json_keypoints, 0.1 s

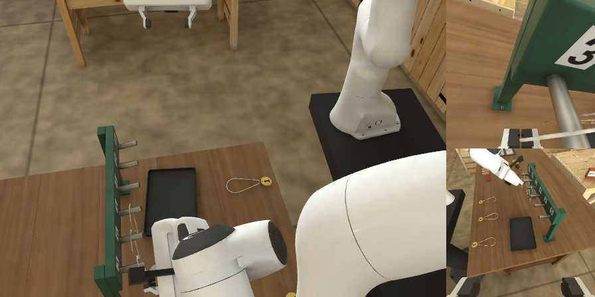R 619 -296 364, 8 80 -60, 99 -11 -2, 80. L 672 223 135, 78 -10 -62, 11 -95 29, 2. Camera 561 531 856, -6 -66 -75, -100 9 0
{"right": {"points": [609.7, -391.0, 436.3, 569.1, -290.0, 365.3, 668.4, -301.2, 362.9]}, "left": {"points": [578.6, 234.5, 209.4, 673.6, 212.1, 138.7, 671.2, 232.9, 132.3]}}

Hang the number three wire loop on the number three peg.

{"right": {"points": [609.6, -391.0, 436.5, 568.9, -290.0, 365.5, 668.3, -301.1, 363.1]}, "left": {"points": [586.5, 235.8, 204.9, 681.7, 214.2, 134.4, 679.5, 233.2, 128.5]}}
